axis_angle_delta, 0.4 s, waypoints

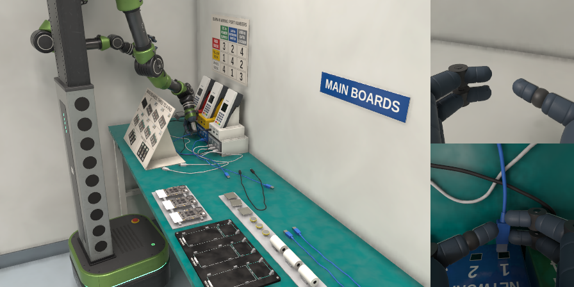R 433 -71 816, 3 3 -100, 10 99 3, 7, tips 0 -12 129, 12 11 131, -12 13 131. L 391 231 1262, 98 3 19, 19 1 -98, 21, tips 0 19 129, 12 -19 130, -12 -18 131. Base. Camera -471 -1793 1557, 48 79 -38, 85 -52 0

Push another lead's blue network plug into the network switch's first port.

right position: 0.2 -0.2 0.1; rotation: 0.35 0.37 0.86 4.1; gripper: 0.0; thumb: 0.0 0.4 -0.2; index: 0.0 -0.4 -0.2; middle: 0.0 -0.4 -0.2
left position: 0.0 0.0 0.0; rotation: 0.88 -0.47 0.03 0.1; gripper: 2.1; thumb: 0.0 0.0 -0.1; index: 0.0 0.0 0.0; middle: 0.0 -0.1 0.0
base: 0.0 0.0 0.0
